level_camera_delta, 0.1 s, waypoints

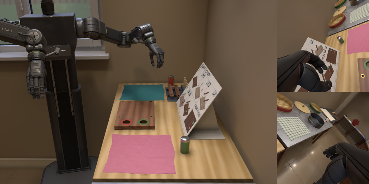R -375 372 936, 0 100 0, 18 0 -98, 81, tips 13 -10 103, 18 89 104, 3 90 105, -11 90 102, -24 88 86. L 85 407 1362, 2 100 -1, -64 2 77, 25, tips 13 -21 104, 20 -59 105, 5 -59 105, -8 -34 55, -18 -33 50. Base. Camera 700, -1 38 92, 100 2 0

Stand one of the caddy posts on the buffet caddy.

R500500500 L543528568500477499507t500505501i500498501m500498501r500500500l499500501 B500500499
